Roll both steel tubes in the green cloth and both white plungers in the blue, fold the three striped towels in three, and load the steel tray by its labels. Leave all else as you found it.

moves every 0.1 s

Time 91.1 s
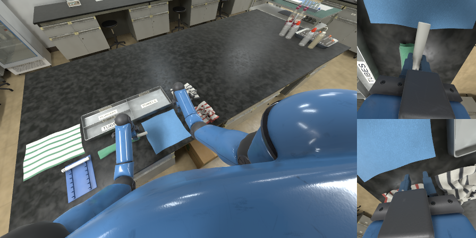C559 R501694390500600500465500594034e528634314 L427694331500600500538500408022e440647254 E479559

L523501515500496500500
L524502516501495499500
L526502517501495499500
L528502518500496500500
L529503519500497500500
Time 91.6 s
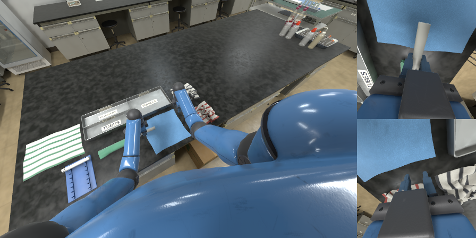C559 R501694390500600501465500594034e528634315 L441695341500600500546500411022e444644261 E479559

L528503518500497500500
L527503518
L526504518501499499500
L527506519501499499500
L529508520
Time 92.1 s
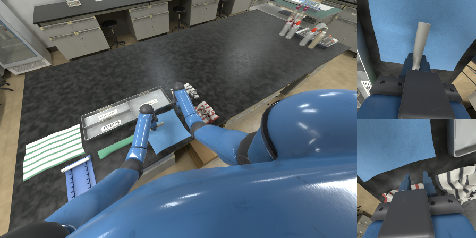C559 R501694390500600500465500594034e528634314 L456698351500600500549500413022e449639271 E479559

L530509520
L529511519
L522512515
L513512509
L507512505
